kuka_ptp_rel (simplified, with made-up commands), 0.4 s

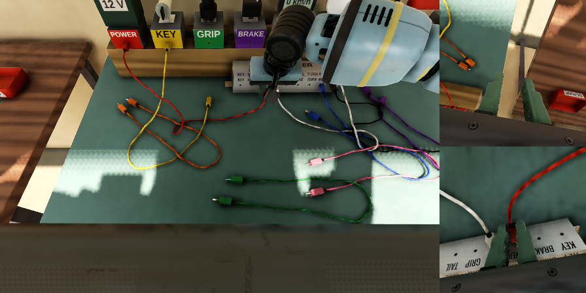R joints 116 27 -96 89 71 -74 65, 609 -126 40, 30 0 -96, -1 100 0, 11. L joints 113 85 -65 126 89 -91 40, 429 403 200, 31 0 -95, 1 100 0, 27. Torso joints 375. Base. Head 0 60. Camera 191 0 460, 50 0 -87, 0 -100 0

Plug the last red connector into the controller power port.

R: PTP_REL {A1 0.08, A2 -1.63, A3 -1.01, A4 -3.95, A5 -0.94, A6 2.43, A7 -1.71}
R: GRIP(0.3)
L: PTP_REL {A1 -0.18, A2 -0.41, A3 -0.19, A4 -0.57, A5 -0.24, A6 0.07, A7 -0.19}
